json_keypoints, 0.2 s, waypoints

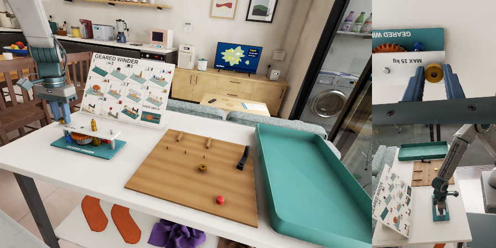R 451 283 89, 0 0 -100, -25 97 0, 27. Camera 100 -329 406, 82 33 -46, 42 -90 10
{"arm": {"points": [450.7, 282.5, 208.7, 456.4, 260.0, 88.7, 444.7, 305.2, 88.7]}}

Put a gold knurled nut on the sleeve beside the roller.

{"arm": {"points": [450.8, 282.4, 208.7, 446.1, 265.3, 88.7, 455.3, 299.8, 88.7]}}
